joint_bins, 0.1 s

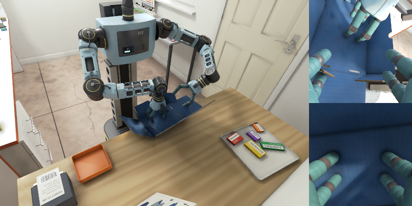R joints 58 19 -78 95 60 -93 -18, 419 -17 797, 0 0 -100, -1 100 0, 60, tips 19 -38 131, 19 38 131, -19 38 131, -19 -38 131. L joints 56 58 -70 97 124 -69 47, 422 131 879, -21 -76 -61, -84 -17 51, 76, tips 19 43 131, 19 -49 131, -19 -60 129, -19 43 131. Torso joints 660. Base. Camera 982 -432 1513, -62 43 -66, 53 85 5

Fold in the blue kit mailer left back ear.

128 128 128 128 128 128 128 133 128 128 128 128 128 128 128 128 127 128 128 128 129 127 128 128 128 127 128 209 128 128 128 128 129 129 128 131 127 128 128 128 128 128 128 128
